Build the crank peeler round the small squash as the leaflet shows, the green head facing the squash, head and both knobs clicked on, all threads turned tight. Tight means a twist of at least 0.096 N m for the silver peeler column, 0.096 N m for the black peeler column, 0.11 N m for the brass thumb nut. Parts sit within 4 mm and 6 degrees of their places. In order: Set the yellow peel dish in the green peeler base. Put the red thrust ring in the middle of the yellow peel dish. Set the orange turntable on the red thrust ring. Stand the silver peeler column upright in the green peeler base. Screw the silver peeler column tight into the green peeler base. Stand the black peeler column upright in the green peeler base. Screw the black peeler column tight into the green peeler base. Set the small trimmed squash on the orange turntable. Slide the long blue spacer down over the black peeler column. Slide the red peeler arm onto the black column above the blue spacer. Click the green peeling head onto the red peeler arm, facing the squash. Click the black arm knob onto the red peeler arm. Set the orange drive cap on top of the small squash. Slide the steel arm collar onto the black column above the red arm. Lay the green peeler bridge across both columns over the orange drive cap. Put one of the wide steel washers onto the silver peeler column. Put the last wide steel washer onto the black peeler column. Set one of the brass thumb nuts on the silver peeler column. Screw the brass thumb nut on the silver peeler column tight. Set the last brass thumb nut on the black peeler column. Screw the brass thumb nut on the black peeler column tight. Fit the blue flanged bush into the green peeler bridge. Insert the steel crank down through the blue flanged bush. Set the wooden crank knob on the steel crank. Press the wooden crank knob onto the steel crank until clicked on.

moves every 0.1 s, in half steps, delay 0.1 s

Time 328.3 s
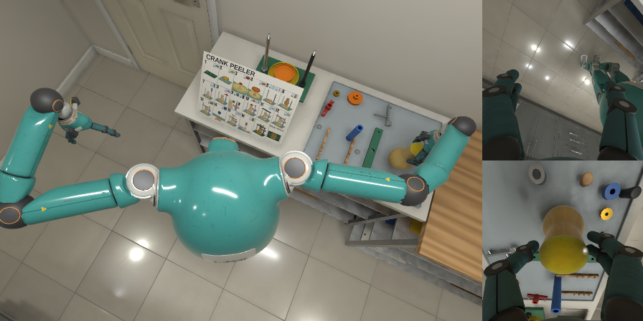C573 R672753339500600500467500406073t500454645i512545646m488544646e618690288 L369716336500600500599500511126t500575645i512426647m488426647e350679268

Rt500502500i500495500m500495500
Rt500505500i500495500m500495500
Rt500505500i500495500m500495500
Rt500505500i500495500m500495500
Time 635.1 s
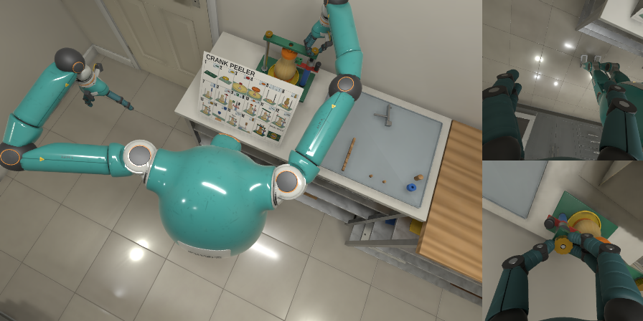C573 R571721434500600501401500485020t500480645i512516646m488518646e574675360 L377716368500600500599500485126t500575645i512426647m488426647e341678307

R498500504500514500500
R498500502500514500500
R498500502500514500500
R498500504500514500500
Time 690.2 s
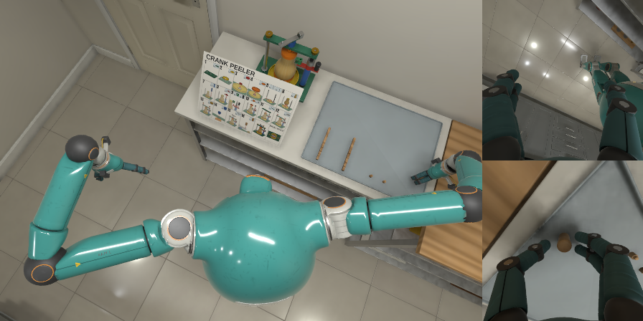C573 R690776319500600500410500457037t500472646i512526646m488527647e646676276 L398716304500600500600500510126t500575645i512426647m488426647e379678235

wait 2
Rt500505500i500495500m500494500
hold
Rt500505500i500495500m500494500
Rt500505500i500495500m500494500
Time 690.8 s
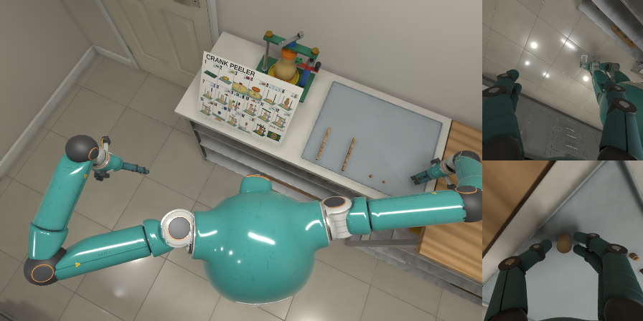C573 R690777319500600500410500457029t500476646i512523646m488522647e646676276 L398716304500600500600500510126t500575645i512426647m488426647e379678235

Rt500505500i500495500m500494500
Rt500505500i500495500m500494500
Rt500505500i500495500m500494500
Rt500505500i500495500m500494500
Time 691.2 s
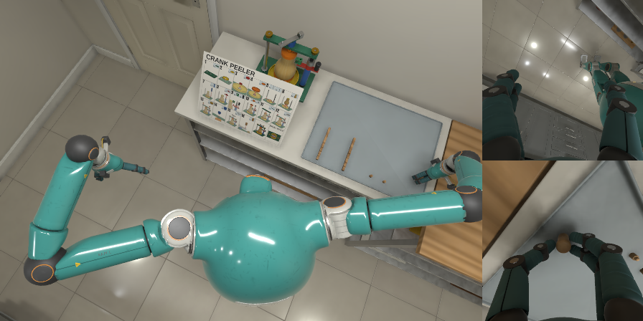C573 R690777319500600500410500457019t500481646i512518647m488517647e646676276 L398716304500600500600500510126t500575645i512426647m488426647e379678235

Rt500500499i500495500m500499499
Rt500502499i500499500m500497499
Rt500508497i500496498m500493497
Rt500515495i500493497m500489496
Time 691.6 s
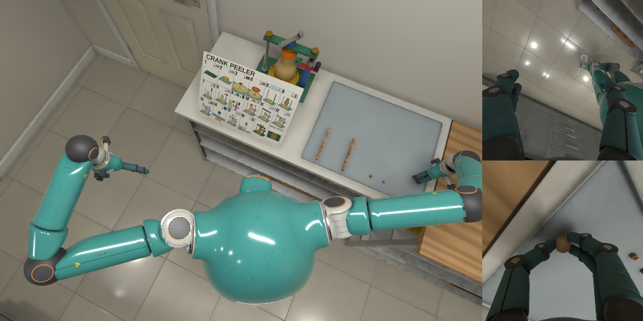C573 R690777319500600500410500457016t500482646i512514647m488515647e646676276 L398716304500600500600500510126t500575645i512426647m488426647e379678235

Ri500492497
Rt500512495m500489496
R500488500
R502464502
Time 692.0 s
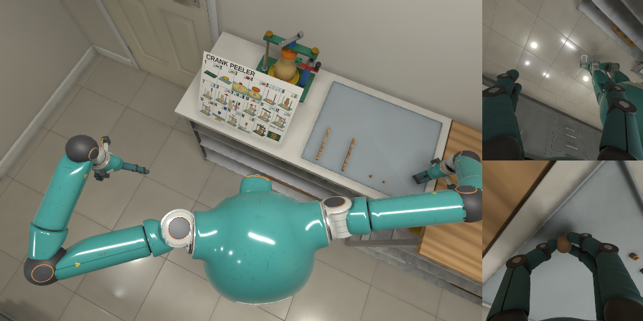C573 R690777319500600500410500457013t500485645i512514646m488515647e646676276 L398716304500600500600500510126t500575645i512426647m488426647e379678235

R502446502i500492497
R502442500
R500450500
R500466502
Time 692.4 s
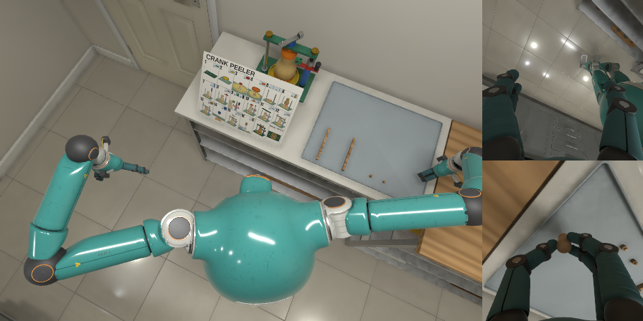C573 R691767319501600500410500457013t500485645i512514646m488515647e644672273 L398716304500600500600500510126t500575645i512426647m488426647e379678235

R500480502
hold
hold
hold
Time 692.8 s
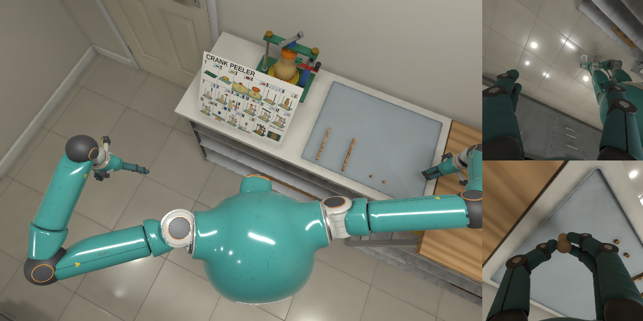C573 R690762319500600500410500457013t500485645i512514646m488515647e643670272 L398716304500600500600500510126t500575645i512426647m488426647e379678235

B501501500
B503504500
R500500500 B507509500
B510514500
B514518500
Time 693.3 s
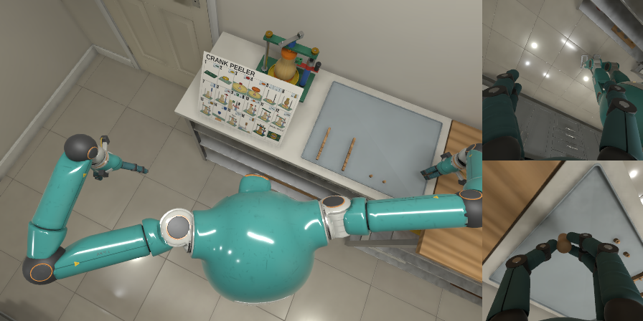C573 R688762321500600500410500457013t500485645i512514646m488515647e639670274 L396716305500600500600500510126t500575645i512426647m488426647e375678237

B517522500
B519525500
B521528500
B524531500
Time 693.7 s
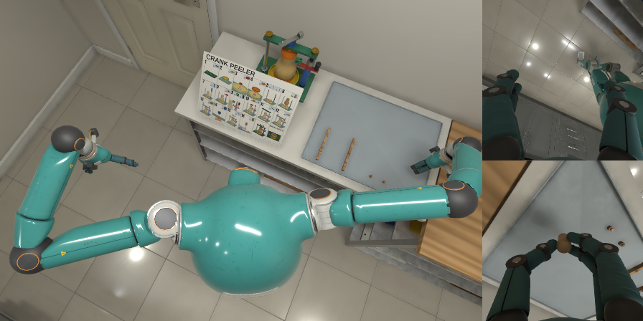C573 R679762326500600500410500457013t500485645i512514646m488515647e631670279 L387716311500600500600500510126t500575645i512426647m488426647e367678242

B526534501
B527535501
B528536500
B528537500
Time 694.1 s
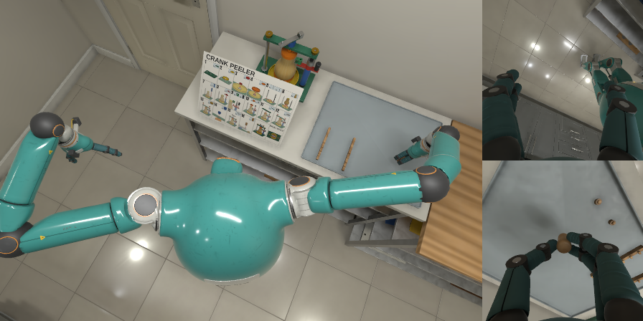C573 R661762338500600500410500457013t500485645i512514646m488515647e612670291 L369716322500600500599500510126t500575645i512426647m488426647e347678255

B528537500
B528537500
B528536500
B526534500
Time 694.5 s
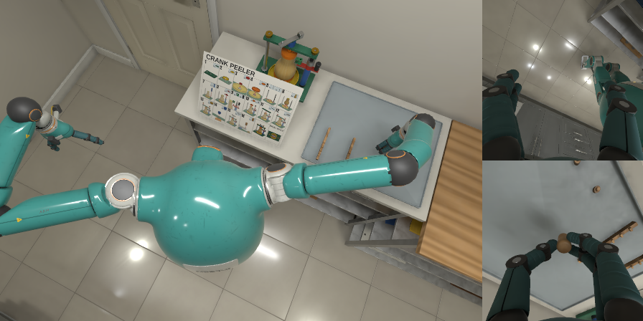C573 R646762347500600500410500457013t500485645i512514646m488515647e598670299 L354716331500600500599500510126t500575645i512426647m488426647e334678263

B525532500
B523529500
B520527500
B517523500
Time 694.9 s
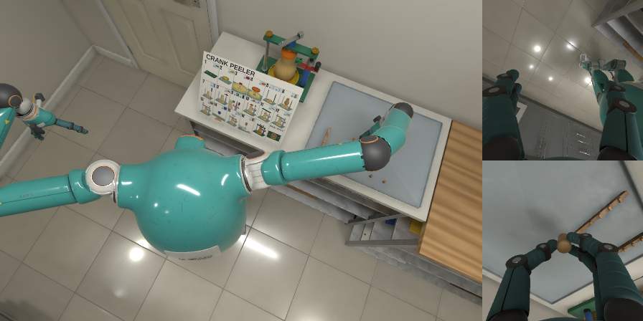C573 R630762357500600500410500457013t500485645i512514646m488515647e583670309 L338716341500600500599500510126t500575645i512426647m488426647e318678272

B515519501
B512515501
B508511500
B505507499
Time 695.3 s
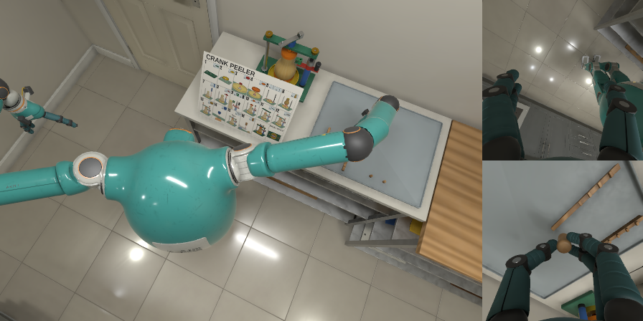C573 R621762363501600500410500457013t500485645i512514646m488515647e574670315 L329716346500600500599500510126t500575645i512426647m488426647e309678278

hold
hold
hold
hold
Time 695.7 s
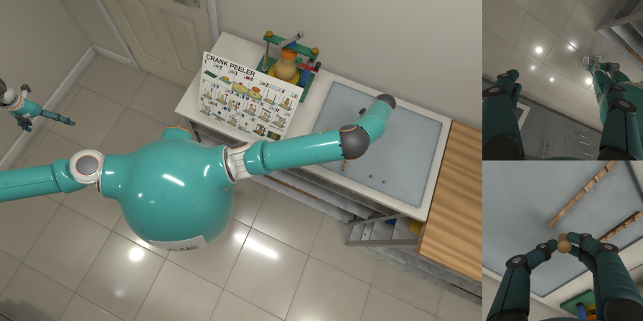C573 R619762364501600500410500457013t500485645i512514646m488515647e572670316 L327716347500600500599500510126t500575645i512426647m488426647e307678279

hold
hold
R498500502
R494500510
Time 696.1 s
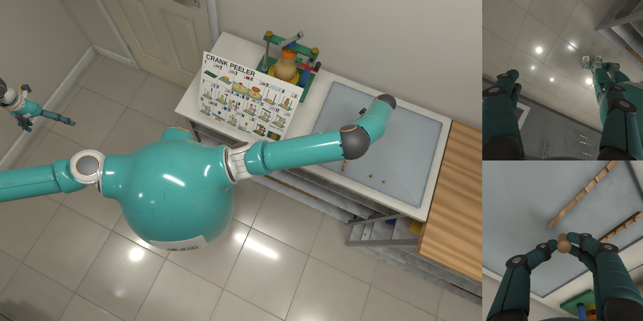C573 R619762364500600500410500457013t500485645i512514646m488515647e572670316 L327716347500600500599500510126t500575645i512426647m488426647e307678279

R484500522500498500500
R474500534500496500500e504510502
R466496544500496500500e506514502
R460490554500496500500e508516506
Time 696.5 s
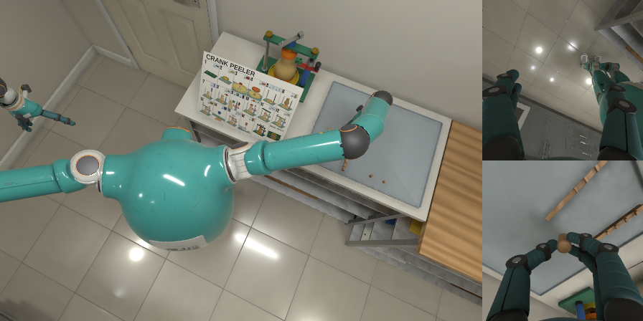C573 R616762368501600500410500456013t500485645i512514646m488515647e572671316 L327716347500600500599500510126t500575645i512426647m488426647e307678279

R454484562500494500500e508518510
R450480568500494500500e508520516
R448472568500494500500e506518520
R446462570500492500500t500510496i500491496e506520526
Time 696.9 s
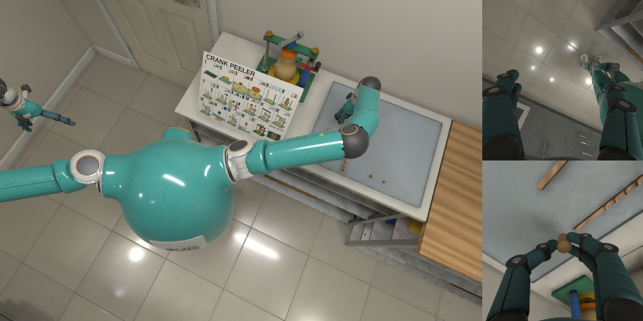C573 R606759381501600500412500453013t500485645i512514646m488515647e574675319 L327716347500600500599500510126t500575645i512426647m488426647e307678279

R446454570500492502500e504518534
R446444572500494502500e502518540
R446434568500496500500
R446428564500496500500
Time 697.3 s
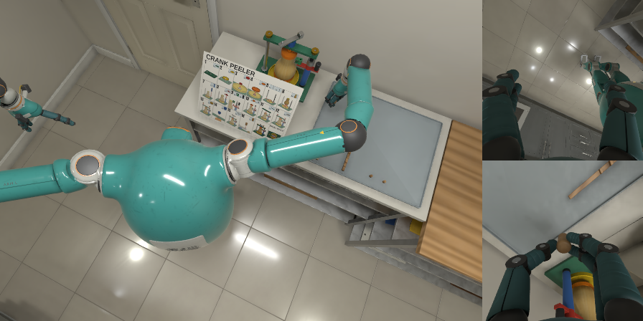C573 R593747399500600500415500448013t500484645i512513646m488514647e575680328 L327716347500600500599500510126t500575645i512426647m488426647e307678279

R450424554500496500500
R454420548
R458420542e484492544
R464426532t500511496i500492497e484486542
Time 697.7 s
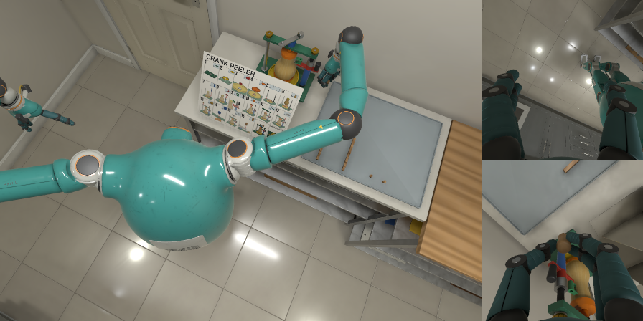C573 R582730410500600500416500446013t500484645i512513646m488514647e572679338 L327716347500600500599500510126t500575645i512426647m488426647e307678279

R468432524e486488536
R474444518498502500500e484488528
R482458512
R490474508
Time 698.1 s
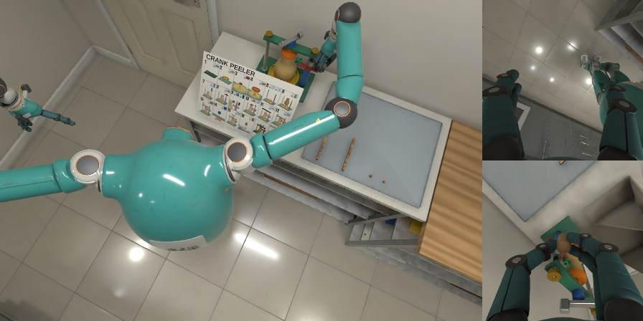C573 R576717415500600500415500447013t500484645i512513646m488514647e570677343 L327716347500600500599500510126t500575645i512426647m488426647e307678279

hold
R498496500
hold
R500500500
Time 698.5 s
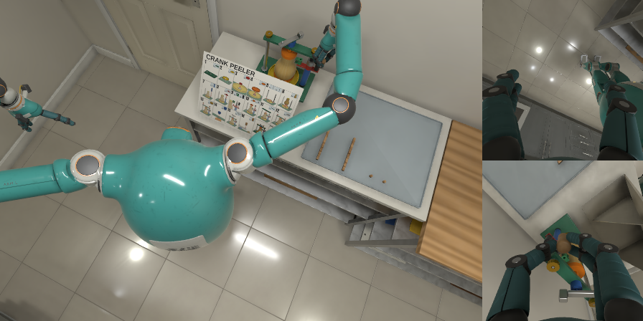C573 R575714416500600499415500447013t500484645i512513646m488514647e569676345 L327716347500600500599500510126t500575645i512426647m488426647e307678279

hold
R492492506
R478480512
R460466524
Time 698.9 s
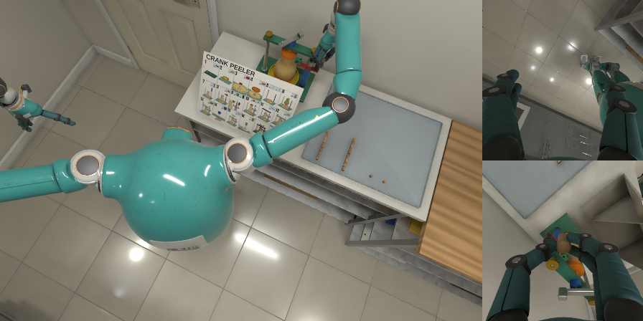C573 R574713417500600499415500447013t500484645i512513646m488514647e568676345 L327716347500600500599500510126t500575645i512426647m488426647e307678279

R444456534
R432454542
R424460546
R418472548
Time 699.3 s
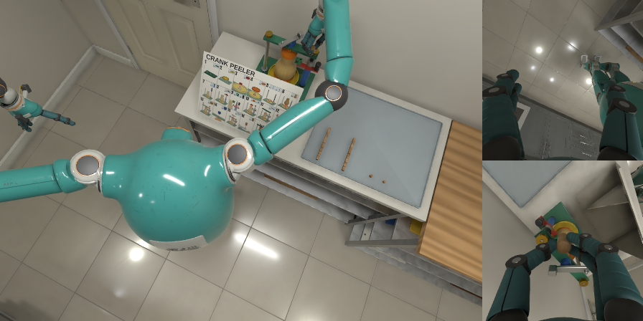C573 R561703425500600499415500447013t500484645i512513646m488514647e563674354 L327716347500600500599500510126t500575645i512426647m488426647e307678279

R418486548
R424498546502500498500
R430508542
R444514534
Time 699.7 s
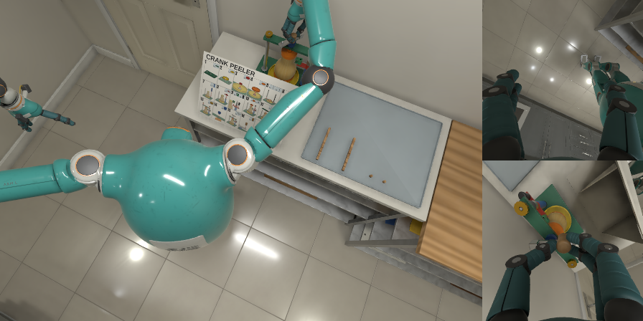C573 R544701435501600500415501447013t500484645i512513646m488514647e554671365 L327716347500600500599500510126t500575645i512426647m488426647e307678279

R458518526
R472514516
R484510510
R492504506
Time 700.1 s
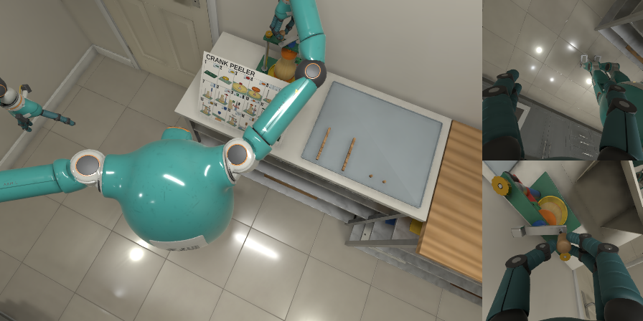C573 R535704440501600500415501447013t500484645i512513646m488514647e549672371 L327716347500600500599500510126t500575645i512426647m488426647e307678279

R496502502500500502500
hold
R500500500
hold
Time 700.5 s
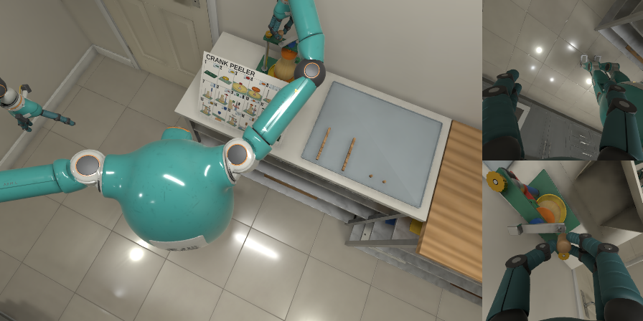C573 R534705440500600500415500447013t500484645i512513646m488514647e548673372 L327716347500600500599500510126t500575645i512426647m488426647e307678279

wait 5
R502500500
hold
hold
R502500498
R510502496
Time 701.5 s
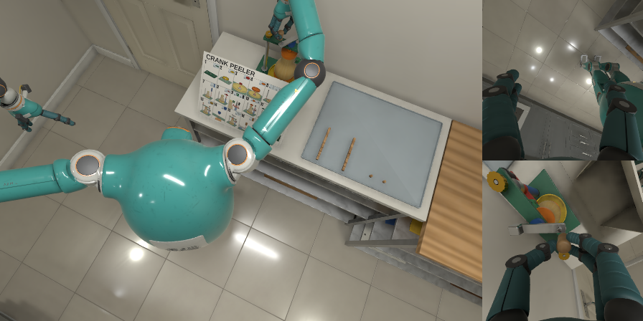C573 R534705440500600500415500447013t500484645i512513646m488514647e548673372 L327716347500600500599500510126t500575645i512426647m488426647e307678279

R518506492502500504500
R516510494
R510510496
R502506500
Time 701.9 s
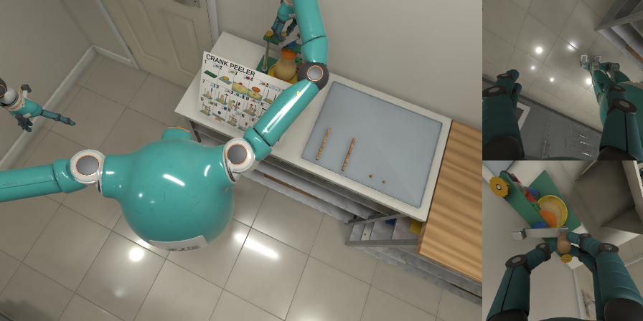C573 R537706439499600501415499447013t500484645i512513646m488514647e551673370 L327716347500600500599500510126t500575645i512426647m488426647e307678279

R500502500
hold
hold
hold
R500502500
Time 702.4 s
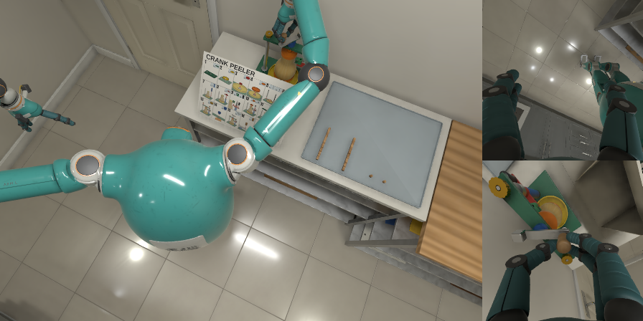C573 R538707439499600501415499447013t500484645i512513646m488514647e551674369 L327716347500600500599500510126t500575645i512426647m488426647e307678279

R502504502
R502506502502500502500
R500508500
R500508500500500500500
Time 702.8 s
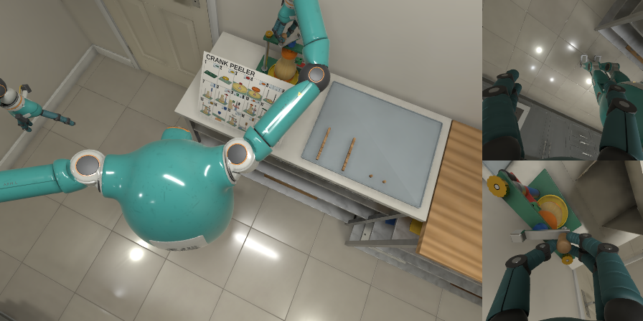C573 R538708439498600502415499447013t500484645i512513646m488514647e552674369 L327716347500600500599500510126t500575645i512426647m488426647e307678279

R502510500
R502512500t500513495m500488495
Rt500514494i500491497m500486495
R502498502t500516493i500490496m500485494
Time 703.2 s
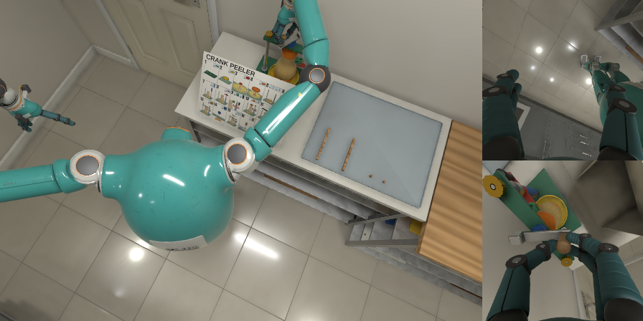C573 R537709439498600501415499447012t500484645i512513645m488514647e552675369 L327716347500600500599500510126t500575645i512426647m488426647e307678279

hold
hold
R502500500
hold
